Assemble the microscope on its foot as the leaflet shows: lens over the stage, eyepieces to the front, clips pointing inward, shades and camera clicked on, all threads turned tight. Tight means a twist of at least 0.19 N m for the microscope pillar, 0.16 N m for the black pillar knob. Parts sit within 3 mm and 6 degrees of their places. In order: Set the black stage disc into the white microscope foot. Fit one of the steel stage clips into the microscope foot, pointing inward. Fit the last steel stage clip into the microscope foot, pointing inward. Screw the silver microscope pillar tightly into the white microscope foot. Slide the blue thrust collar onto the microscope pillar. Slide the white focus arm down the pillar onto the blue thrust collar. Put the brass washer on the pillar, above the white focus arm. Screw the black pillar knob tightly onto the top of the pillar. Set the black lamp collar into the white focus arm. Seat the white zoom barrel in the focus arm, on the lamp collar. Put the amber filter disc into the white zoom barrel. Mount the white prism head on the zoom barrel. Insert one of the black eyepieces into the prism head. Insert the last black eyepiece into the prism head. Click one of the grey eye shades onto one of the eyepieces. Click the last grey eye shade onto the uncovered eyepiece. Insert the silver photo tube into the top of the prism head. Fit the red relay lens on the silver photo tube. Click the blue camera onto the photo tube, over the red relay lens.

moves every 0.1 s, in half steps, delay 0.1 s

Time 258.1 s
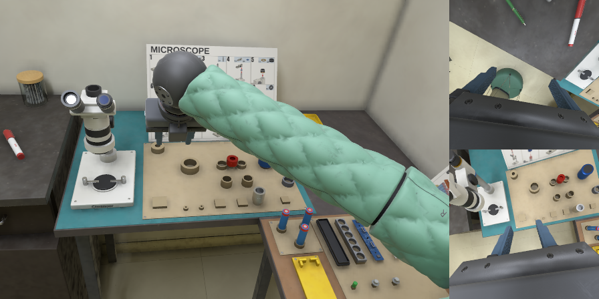C536 R489612409491588546598501517048e588580302 L357609401500600500590500543110e249589347

R591546527485502496500
R586544531485502496500
R587544534485500496500e496508509
R582544540485500497500
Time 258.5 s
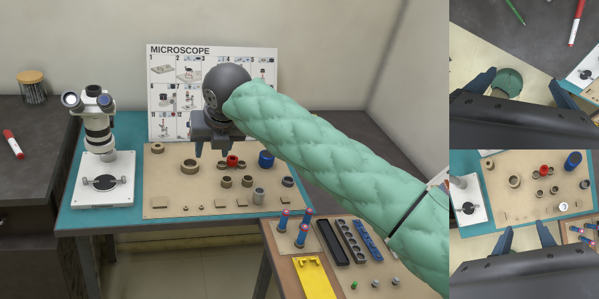C536 R511624417493594533599501517048e590585297 L358609402500600500590500543110e249589347

R583542546487500497500
R580540548486500495500
R578540549486500495500
R578540551485500496500
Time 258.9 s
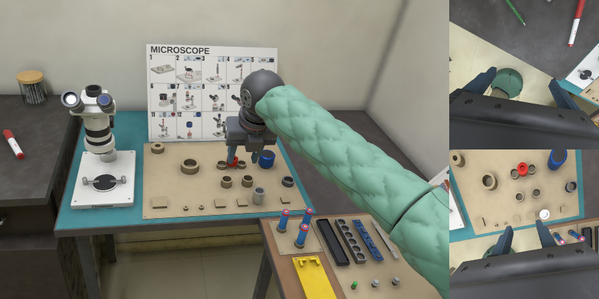C536 R528633425495597524599501517048e589587300 L358609402500600500590500543110e249590347

R578540551485502496500e472508554
R576540551486502495500e469504557
R578540551486500495500
R576540549486500495500
